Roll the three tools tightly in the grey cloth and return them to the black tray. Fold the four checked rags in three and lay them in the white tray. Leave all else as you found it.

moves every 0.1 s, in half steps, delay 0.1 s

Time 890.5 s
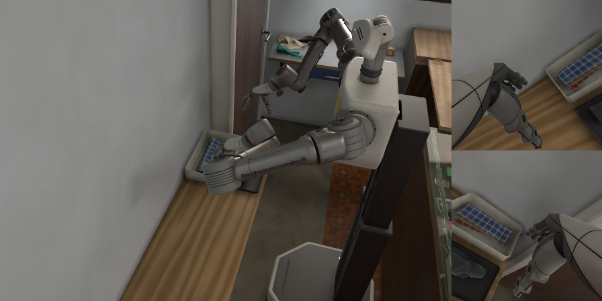C541 R544778645497600501404497528104t509490633i525612635m507612636r489612632e629689690 L514777552498600503596502471104t509510633i525387635m507388636r488387631e503711466

R554482500 L534482439498502499500e518512443
R535488499 L529488476499506498500e550608447
R518494497499500498500 L514494484499502498500e594688448
R510496497 L498500469498496499500e615686457
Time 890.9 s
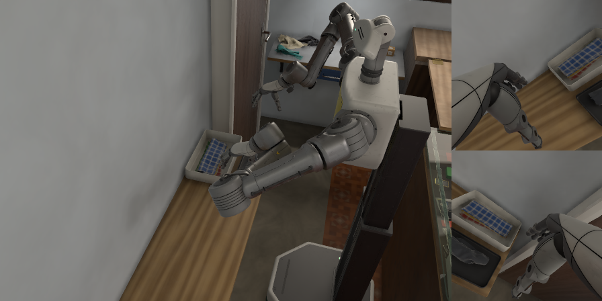C541 R554774645498600500404498528104t509490633i525612635m507612636r489612632e638683690 L520774543500600502595501469104t509510633i525387635m507388636r488387631e509719452

R510496497e498488499 L498502468e600636478
R511496495e487478499 L504500476499496502500e582600497
R512496497e483472498 L508498483499498502500e575588511
R512496499e482468496 L509498485e579584518
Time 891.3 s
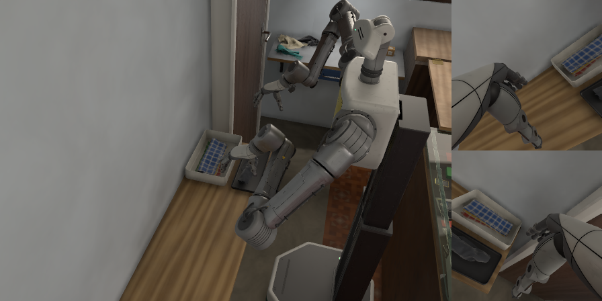C541 R556774645499600500404499528104t509490633i525612635m507612636r489612632e638680689 L520773537500600501596500471104t509510633i525387635m507388636r488387631e529750446

R513494501499500498500e484466496 L508500483e590586526
R518492499e486462495 L510498477e617598544
R522492498e488464495 L511498470e630596561
Re491478496 L508500477498498501500e584558544
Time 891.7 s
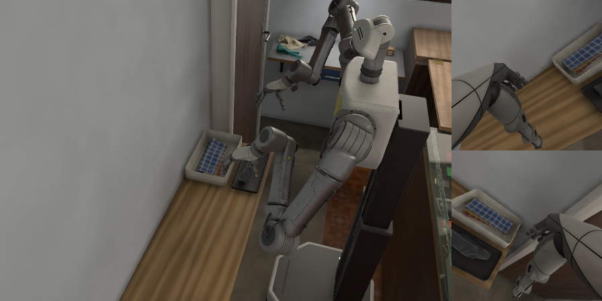C541 R560773645499600500404499528104t509490633i525612635m507612636r489612632e635670688 L521772532501600501596500471104t509510633i525387635m507388636r488387631e557774455

R506498498 Le530518519
hold
hold
L501500498
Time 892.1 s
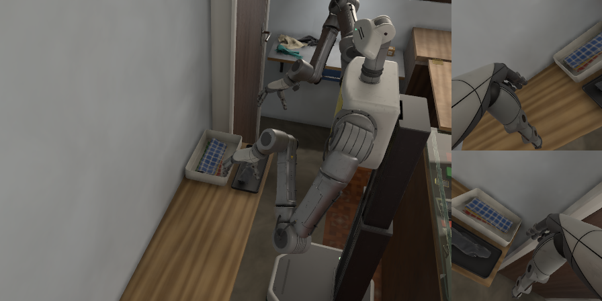C541 R560773645500600500404500528104t509490633i525612635m507612636r489612632e634669688 L521773531501600500596500472104t509510633i525387635m507388636r488387631e561777457

hold
R505498497 L505498497
L505498497e506504507
Le506504509
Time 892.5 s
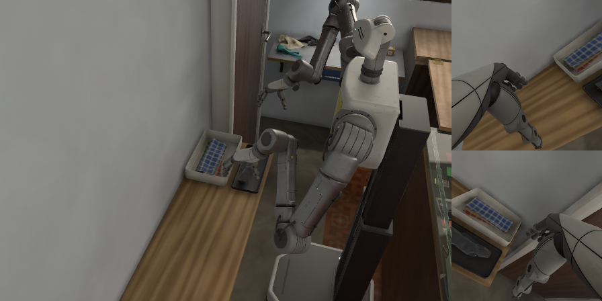C541 R561773645499600500404499528104t509490633i525612635m507612636r489612632e635669688 L522773531500600500596500472104t509510633i525387635m507388636r488387631e561777457

R501498498
hold
L501500498
hold
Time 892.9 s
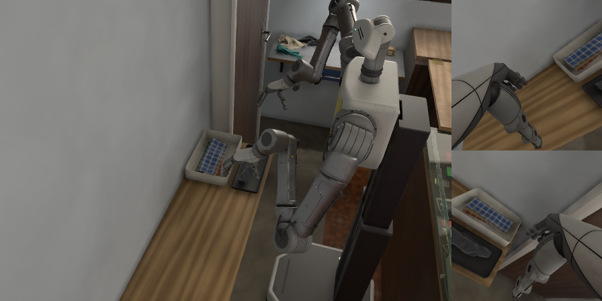C541 R561773645500600500404500528104t509490633i525612635m507612636r489612632e635669688 L522773531500600500596500472104t509510633i525387635m507388636r488387631e562777458

hold
hold
hold
hold
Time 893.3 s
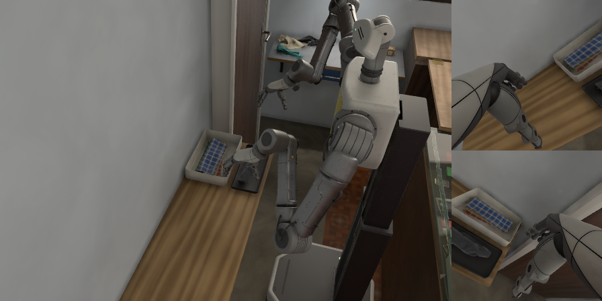C541 R561773645500600500404500528104t509490633i525612635m507612636r489612632e635669688 L522773531500600500596500472104t509510633i525387635m507388636r488387631e562777458

hold
hold
hold
hold
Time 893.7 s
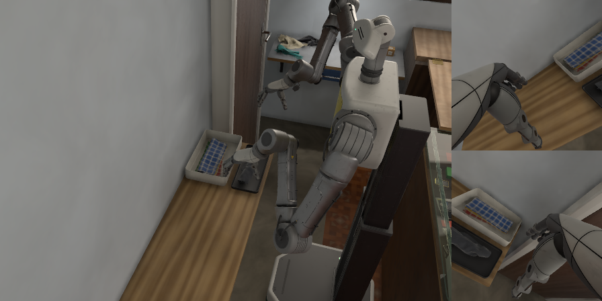C541 R561773645500600500404500528104t509490633i525612635m507612636r489612632e635669688 L522773531500600500596500472104t509510633i525387635m507388636r488387631e562777458

done
